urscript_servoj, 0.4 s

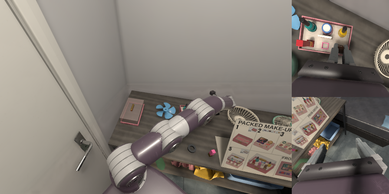R joints 93 -16 36 138 88 47 29, 212 -426 262, 71 -27 -65, -35 -94 0, 94. L joints -16 81 -14 51 149 -50 75, 687 101 108, 34 31 -89, 67 -75 0, 18. Torso joints 732. Base. Head 42 46. Camera 2 52 809, 52 46 -72, 66 -75 0
servoj([1.6229, -0.2792, 0.6284, 2.4114, 1.5390, 0.8162, 0.5032]) # right
rq_move(0) # right
servoj([-0.2761, 1.4207, -0.2374, 0.8888, 2.6067, -0.8725, 1.3143]) # left
rq_move(207) # left
set_torso([0.732])
set_base([0.000, 0.000, 0.0000])
set_head([0.7259, 0.8029])

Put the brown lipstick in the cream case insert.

servoj([-0.2802, 1.4309, -0.2319, 0.8859, 2.5909, -0.8588, 1.3249]) # left
rq_move(255) # left
